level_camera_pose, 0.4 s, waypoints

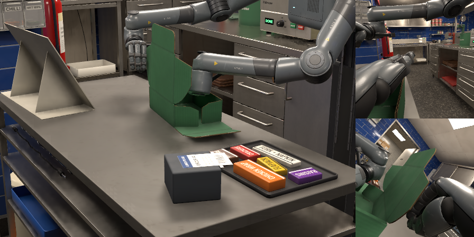R -130 431 1959, 7 74 -67, 9 -67 -74, 0, tips 16 41 123, 24 52 125, 6 51 124, -13 52 121. L 88 519 1933, 35 70 62, 55 38 -74, 28, tips 58 -103 74, 33 -143 97, 6 -153 102, -22 -145 96. Base. Camera 1404, 0 30 95, 100 1 0
R468608740507574433509433426000t500500500i500500500m500500500r500500500 L522630733535570562555538426028t500500500i500500500m500500500r500500500 B500500500

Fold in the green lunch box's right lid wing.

R477606742507574433509433426000t501503499i500498499m500499500r499501500 L523632733539569561557533425028r501509510
